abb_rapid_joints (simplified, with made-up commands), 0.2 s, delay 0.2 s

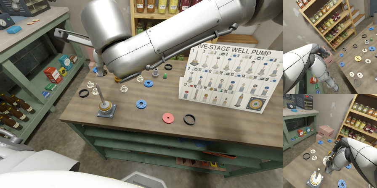R joints 115 20 -84 121 62 -67 126, 425 266 228, -8 30 -95, 95 30 1, 4, tips 17 36 122, 19 64 124, 7 49 68, -11 46 60. L joints 9 107 32 116 103 -87 37, 474 466 413, 0 0 -100, -100 0 0, 104, tips 9 10 133, 25 -112 135, 6 -113 135, -11 -113 131. Torso joints 676. Base. Camera 128 26 511, 62 18 -76, 28 -96 0
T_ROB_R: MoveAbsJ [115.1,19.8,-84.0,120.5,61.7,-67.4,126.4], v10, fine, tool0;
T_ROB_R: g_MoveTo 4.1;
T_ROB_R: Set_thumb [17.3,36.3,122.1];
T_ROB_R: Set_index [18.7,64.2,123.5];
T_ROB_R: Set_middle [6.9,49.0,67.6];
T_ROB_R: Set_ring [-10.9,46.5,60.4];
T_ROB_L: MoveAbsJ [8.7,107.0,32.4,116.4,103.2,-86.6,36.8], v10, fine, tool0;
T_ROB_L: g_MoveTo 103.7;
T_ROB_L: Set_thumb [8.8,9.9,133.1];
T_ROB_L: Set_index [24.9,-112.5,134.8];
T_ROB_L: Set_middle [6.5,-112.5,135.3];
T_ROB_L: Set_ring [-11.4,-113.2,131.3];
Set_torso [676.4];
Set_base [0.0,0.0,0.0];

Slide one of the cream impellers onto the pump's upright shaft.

T_ROB_R: MoveAbsJ [114.5,16.5,-84.1,122.2,59.2,-68.2,128.7], v80, fine, tool0;
T_ROB_R: g_MoveTo 0.0;
T_ROB_R: Set_thumb [16.3,39.6,121.3];
T_ROB_R: Set_index [19.5,60.6,121.8];
T_ROB_R: Set_middle [6.9,48.0,70.6];
T_ROB_R: Set_ring [-10.8,45.3,63.6];
T_ROB_L: MoveAbsJ [8.7,107.0,32.3,116.5,103.2,-86.4,36.9], v10, fine, tool0;
